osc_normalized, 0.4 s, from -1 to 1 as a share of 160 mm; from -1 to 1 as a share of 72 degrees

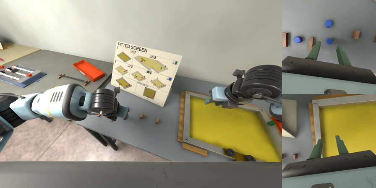R 432 -339 158, 37 -8 -93, -18 -98 1, 39. L 421 104 64, 29 -12 -95, -37 -93 0, 48. Base. Head 0 48. Camera 163 0 518, 67 0 -74, 0 -100 0

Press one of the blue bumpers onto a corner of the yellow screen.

[0.000, 0.000, 0.000, 0.000, 0.000, 0.000, 0.29, 0.028, -0.019, -0.086, 0.000, 0.000, 0.000, 0.13, 0.000, 0.000, 0.000, 0.000, 0.000]
